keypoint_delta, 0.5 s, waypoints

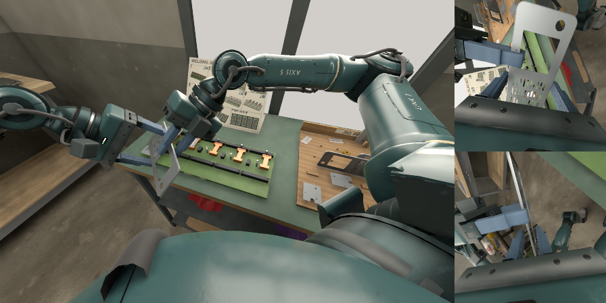R -129 243 239, -64 71 -31, 64 71 30, 24. L -171 263 265, 64 70 31, -63 71 -31, 85. Base. Head -25 46. Camera 479, 0 72 70, 100 0 0

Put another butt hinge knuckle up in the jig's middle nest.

R523482512488488494511513505 L501499501504492502492510494 B500500500
